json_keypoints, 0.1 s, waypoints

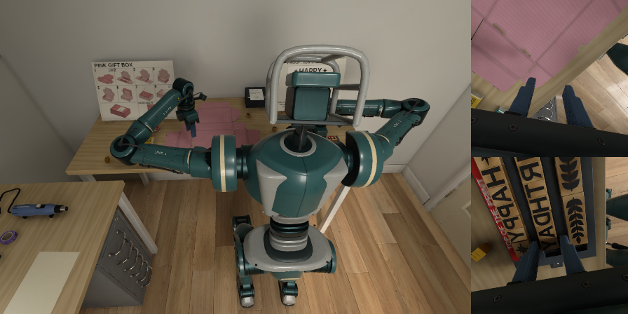R 349 -198 39, 1 1 -100, -100 0 -1, 32. L 340 361 142, -1 1 -100, -86 -50 0, 42. Base. Camera -450 190 801, 69 -2 -72, -3 -100 -1
{"right": {"points": [348.7, -199.0, 158.6, 375.4, -198.2, 38.8, 323.4, -198.4, 38.5]}, "left": {"points": [340.3, 360.4, 261.9, 312.9, 345.4, 141.9, 366.5, 376.6, 141.8]}, "base": [0.0, 0.0, 0.000]}

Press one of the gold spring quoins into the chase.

{"right": {"points": [396.2, -198.6, 180.3, 427.8, -195.1, 60.5, 366.0, -200.5, 60.1]}, "left": {"points": [340.1, 361.0, 261.6, 312.7, 345.9, 141.6, 366.6, 376.6, 141.5]}, "base": [-0.2, -0.2, -0.001]}
